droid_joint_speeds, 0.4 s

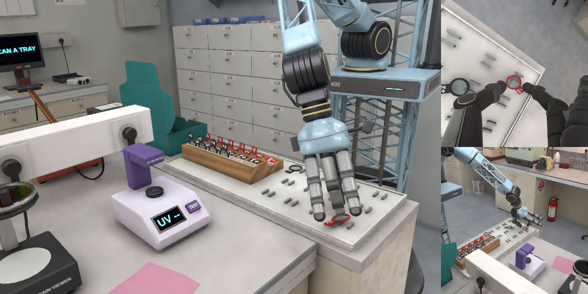R joints 14 51 36 96 -14 30 -5, 791 223 57, 12 35 -93, 89 37 25, 32, tips 0 -29 176, 30 125 157, 0 27 178, -30 125 157. Torso joints 596. Camera 1427 468 430, -70 -62 -35, -65 76 -5

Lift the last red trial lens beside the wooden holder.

[-0.01, 0.00, 0.00, 0.00, 0.00, 0.00, 0.00, 0.79, 0.000, 0.000, 0.000, 0.000, 0.000, 0.000, 0.000, 0.000, 0.000, 0.000, 0.000, 0.000, -0.001]
